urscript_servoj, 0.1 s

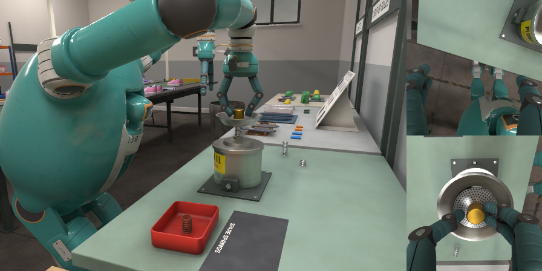R joints 122 56 -74 106 107 -93 -89, 450 -75 202, 0 0 -100, -98 22 0, 29, tips 0 -23 145, 12 23 146, -12 22 146. L joints 148 73 -96 129 -56 81 -10, 340 135 239, -1 0 -100, 0 -100 0, 126, tips 0 75 146, 12 -74 146, -12 -74 146. Torso joints 412. Base. Camera 440 -880 333, -10 97 -24, 99 11 -1
servoj([2.1221, 0.9706, -1.2956, 1.8502, 1.8720, -1.6232, -1.5599]) # right
rq_move(197) # right
set_thumb([0.000, -0.023, 0.145]) # right
set_index([0.012, 0.023, 0.146]) # right
set_middle([-0.012, 0.022, 0.146]) # right
servoj([2.5847, 1.2807, -1.6736, 2.2540, -0.9735, 1.4105, -0.1731]) # left
rq_move(0) # left
set_thumb([0.000, 0.075, 0.146]) # left
set_index([0.012, -0.074, 0.146]) # left
set_middle([-0.012, -0.074, 0.146]) # left
set_torso([0.412])
set_base([0.000, 0.000, 0.0000])

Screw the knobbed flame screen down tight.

servoj([2.0768, 0.9549, -1.2470, 1.8469, 1.8459, -1.6536, -2.0176]) # right
rq_move(195) # right
set_index([0.012, 0.022, 0.146]) # right
servoj([2.5757, 1.2782, -1.6785, 2.2553, -0.9790, 1.4036, -0.1740]) # left
set_middle([-0.012, -0.073, 0.146]) # left
set_torso([0.414])
